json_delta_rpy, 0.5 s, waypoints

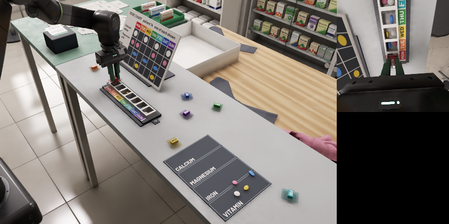R 651 160 55, 0 0 -100, -99 11 0, 12. Base. Camera 80 -722 729, 54 55 -64, 71 -70 -1

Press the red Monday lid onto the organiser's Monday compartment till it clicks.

{"arm": {"position": {"x": -0.3, "y": -0.7, "z": -5.9}, "rotation": {"roll": 0.2, "pitch": 0.4, "yaw": 0.0}, "grip": 0.00}}
